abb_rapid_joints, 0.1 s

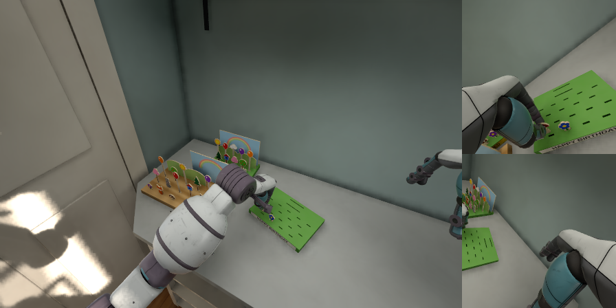R joints 15 90 10 133 67 -67 48, 546 -391 323, 0 0 -100, 100 0 0, 119, tips 21 -14 152, 30 130 154, 6 130 155. L joints 45 14 -35 108 19 -75 12, 697 -40 78, 11 -6 -99, -86 49 -13, 0, tips 21 -49 152, 25 -67 154, 9 -56 78. Torso joints 502. Base. Head 7 37. Camera 187 11 684, 79 10 -61, 13 -99 0
T_ROB_R: MoveAbsJ [15.5,90.2,9.7,133.5,66.9,-67.4,48.2], vmax, fine, tool0;
T_ROB_R: g_MoveTo 119.0;
T_ROB_R: Set_thumb [21.3,-13.5,151.9];
T_ROB_R: Set_index [30.0,129.6,153.6];
T_ROB_R: Set_middle [5.7,130.2,154.5];
T_ROB_L: MoveAbsJ [45.3,14.3,-34.6,107.7,19.4,-75.4,12.0], vmax, fine, tool0;
T_ROB_L: g_MoveTo 0.0;
T_ROB_L: Set_thumb [21.4,-48.7,152.3];
T_ROB_L: Set_index [24.8,-66.5,154.5];
T_ROB_L: Set_middle [8.7,-55.5,78.2];
Set_torso [501.9];
Set_base [0.0,0.0,0.0];
Set_head [7.3,37.4];

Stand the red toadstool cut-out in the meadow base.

T_ROB_L: MoveAbsJ [45.1,14.4,-34.6,107.6,19.4,-75.2,12.0], vmax, fine, tool0;
T_ROB_L: g_MoveTo 0.3;
T_ROB_L: Set_thumb [22.4,-58.2,149.3];
T_ROB_L: Set_index [26.6,-55.4,150.4];
T_ROB_L: Set_middle [8.7,-55.5,78.1];
